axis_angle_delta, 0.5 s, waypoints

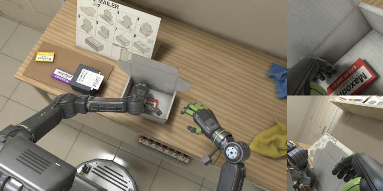R 458 -268 1083, 8 53 -84, 53 69 48, 50, tips 15 14 124, 21 79 125, 4 79 125, -13 80 122, -27 82 109. L 535 -26 820, -2 14 -99, -99 -16 0, 82, tips 15 2 125, 21 -96 126, 4 -95 125, -12 -96 121, -28 -96 107. Base. Camera 126 -263 2058, 32 18 -93, 48 -88 0

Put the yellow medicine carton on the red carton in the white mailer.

right position: 0.0 0.0 0.0; gripper: 5.0; thumb: 0.0 0.0 0.0; index: 0.0 0.0 0.0; ring: 0.0 0.0 0.0; little: 0.0 0.0 0.0
left position: -0.5 1.4 7.4; gripper: 8.2; thumb: 0.0 0.0 0.0; index: 0.0 0.0 0.0; middle: 0.0 0.0 0.0; ring: 0.0 -0.1 0.0; little: 0.0 0.0 0.0
base: 0.0 0.0 0.0
